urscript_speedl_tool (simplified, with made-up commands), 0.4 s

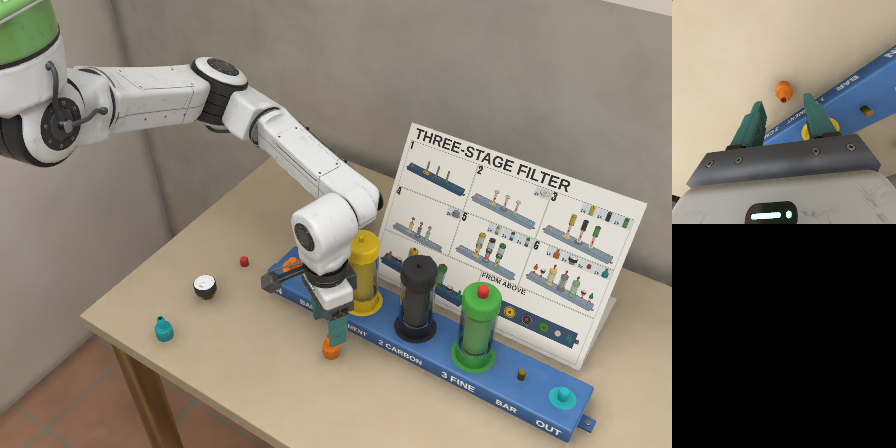R -40 924 761, 0 100 0, -43 0 90, 54. Base. Camera 1002, -2 68 74, 100 3 0

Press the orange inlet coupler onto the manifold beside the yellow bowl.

speedl(in_tool([0.000, 0.000, 0.074, 0.00, 0.00, 0.00]), a=5)
rq_move(110)
set_base([0.000, 0.000, 0.000])
